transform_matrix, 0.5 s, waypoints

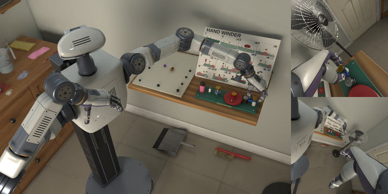R 299 -118 458, -1 0 -100, 18 98 0, 96, tips 15 -12 123, 21 106 124, 4 106 125, -13 107 122, -28 104 102. L 504 666 67, -1 0 -100, -98 -21 1, 31, tips 15 -24 124, 24 -70 126, 6 -70 126, -10 -40 66, -21 -39 60. Base. Camera 935 -439 1186, -55 46 -70, 70 71 -9
right matrix: -0.983 0.185 -0.008 0.299 0.185 0.983 -0.001 -0.118 0.007 -0.003 -1.000 0.458; gripper: 0.096; thumb: 0.015 -0.012 0.123; index: 0.021 0.106 0.124; middle: 0.004 0.106 0.125; ring: -0.013 0.107 0.122; little: -0.028 0.104 0.102
left matrix: 0.212 -0.977 -0.009 0.504 -0.977 -0.212 0.004 0.666 -0.006 0.008 -1.000 0.067; gripper: 0.031; thumb: 0.015 -0.024 0.124; index: 0.024 -0.070 0.126; middle: 0.006 -0.070 0.126; ring: -0.010 -0.040 0.066; little: -0.021 -0.039 0.060
base: 0.000 0.000 0.000

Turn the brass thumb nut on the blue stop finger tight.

right matrix: -0.983 0.184 -0.007 0.299 0.184 0.983 -0.002 -0.118 0.007 -0.003 -1.000 0.458
left matrix: 0.870 -0.493 -0.004 0.504 -0.493 -0.870 0.004 0.667 -0.006 -0.002 -1.000 0.066; gripper: 0.032; index: 0.024 -0.071 0.126
